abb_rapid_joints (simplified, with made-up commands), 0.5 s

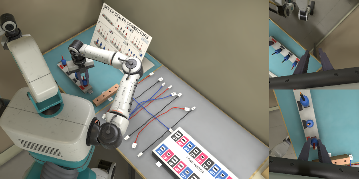R joints 102 5 -96 87 -78 86 -136, 424 41 55, 0 0 -100, 60 -80 0, 24. L joints 119 65 -90 112 112 -110 -110, 371 311 194, 0 0 -100, -33 94 0, 34. Torso joints 248. Base. Camera -412 -464 1278, 57 15 -81, 26 -97 0
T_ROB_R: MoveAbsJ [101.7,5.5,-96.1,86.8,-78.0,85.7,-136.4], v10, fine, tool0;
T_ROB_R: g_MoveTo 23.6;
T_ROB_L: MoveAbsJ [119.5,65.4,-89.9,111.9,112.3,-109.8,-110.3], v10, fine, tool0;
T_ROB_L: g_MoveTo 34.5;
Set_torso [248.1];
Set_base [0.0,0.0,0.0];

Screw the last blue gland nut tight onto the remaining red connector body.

T_ROB_R: MoveAbsJ [105.3,5.2,-100.4,87.1,-74.2,81.9,-76.2], v40, fine, tool0;
T_ROB_R: g_MoveTo 12.5;
